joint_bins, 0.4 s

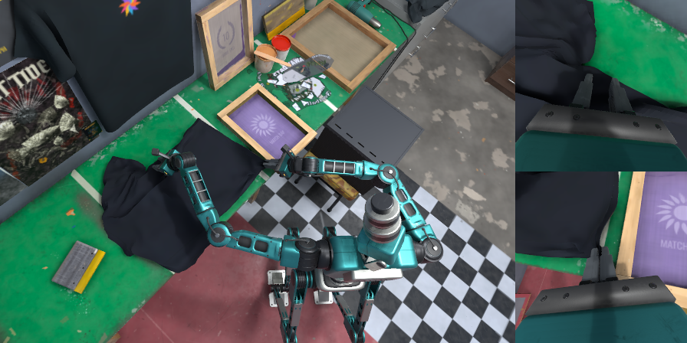R joints 93 -16 -92 68 -109 45 31, 452 308 65, 33 66 -67, 89 -45 0, 6. L joints 51 73 -31 58 -137 71 42, 460 759 39, 30 57 -77, 89 -46 0, 32. Torso joints 9. Camera -128 555 1319, 39 -15 -91, -5 -99 14

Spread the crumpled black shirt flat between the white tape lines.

128 128 128 128 128 128 128 13 159 100 117 99 85 151 163 144 128
